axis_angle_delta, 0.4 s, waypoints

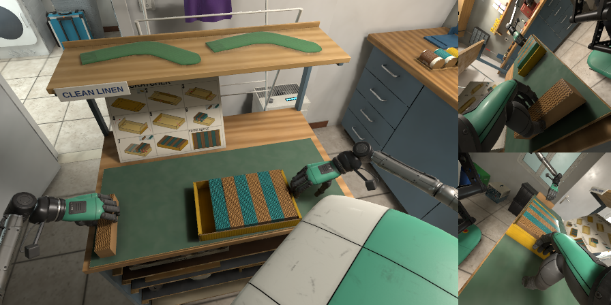R 440 -285 907, 4 20 -98, 14 97 20, 64, tips 15 7 125, 21 86 125, 4 86 125, -13 87 122, -28 89 109. L 524 349 927, 22 -18 -96, 8 98 -16, 40, tips 15 -14 124, 21 -68 126, 4 -69 125, -12 -66 122, -28 -69 109. Base. Camera 59 113 1643, 64 -21 -74, -30 -95 1

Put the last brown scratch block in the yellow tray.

right position: 0.0 0.0 0.0; gripper: 6.4; thumb: 0.0 0.0 0.0; index: 0.0 0.0 0.0; middle: 0.0 0.0 0.0; ring: 0.0 0.0 0.0; little: 0.0 -0.1 0.0
left position: -0.8 -7.6 3.2; rotation: 0.38 -0.86 -0.34 1.2; gripper: 2.3; thumb: 0.1 -1.8 -0.2; index: 0.0 0.8 -0.2; middle: 0.1 0.7 -0.2; ring: 0.0 0.4 -0.1; little: 0.0 0.3 0.0
